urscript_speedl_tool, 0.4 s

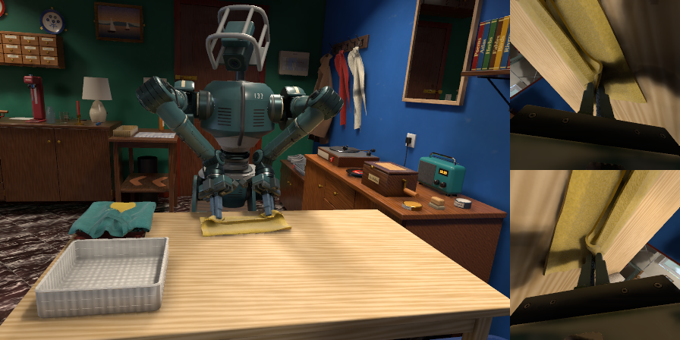R -100 393 989, 14 71 -69, 79 -51 -36, 4. L 69 394 1040, 14 73 -67, 58 49 65, 7. Base. Camera 1229, 1 23 97, 100 -5 0

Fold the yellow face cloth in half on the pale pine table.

speedl(in_tool([0.005, -0.005, -0.004, 0.00, 0.01, 0.03]), a=5) # right
rq_move(251) # right
speedl(in_tool([0.004, 0.002, -0.003, -0.01, 0.01, -0.04]), a=5) # left
rq_move(238) # left
set_base([0.000, 0.000, 0.000])
